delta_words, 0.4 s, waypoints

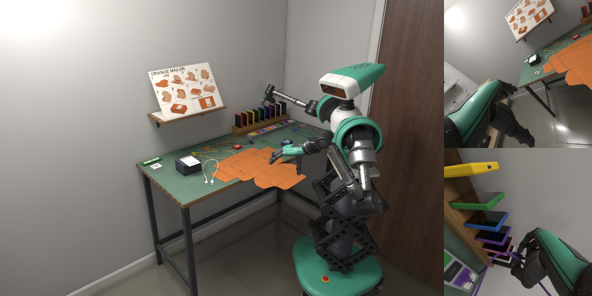R 358 705 2336, 60 66 45, -58 -2 81, 2, tips 18 36 106, 18 60 108, 6 45 63, -10 43 56, -22 42 51. L 244 639 1181, -23 96 15, 82 27 -51, 96, tips 15 12 123, 21 -106 124, 4 -106 125, -13 -107 122, -28 -104 102. Base. Camera 1763, -2 42 91, 100 4 0

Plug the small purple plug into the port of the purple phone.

R right 30 down 41 near 58 tipnear 15 cw 2 tipleft 22 close 1t501510495i502491495m500499499r500500499l501499500 L right 0 B500500500
